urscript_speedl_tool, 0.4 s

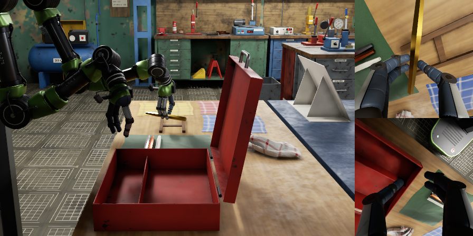R -184 401 1299, 0 100 -1, -63 0 78, 43, tips 0 -30 145, 12 30 147, -12 30 147. L -47 471 1750, 0 100 0, 49 0 87, 13, tips 0 14 144, 12 -16 146, -12 -15 146. Base. Camera 545, 0 27 96, 100 0 0

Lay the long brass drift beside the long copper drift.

speedl(in_tool([0.000, 0.000, 0.000, 0.00, 0.00, 0.00]), a=5) # right
rq_move(168) # right
set_thumb([0.000, 0.000, 0.000]) # right
set_index([0.000, 0.000, 0.000]) # right
set_middle([0.000, 0.000, 0.000]) # right
speedl(in_tool([-0.031, -0.101, 0.003, -0.01, 0.01, 0.53]), a=5) # left
rq_move(254) # left
set_thumb([0.000, 0.000, 0.000]) # left
set_index([0.000, 0.000, 0.000]) # left
set_middle([0.000, 0.000, 0.000]) # left
set_base([0.000, 0.000, 0.000])
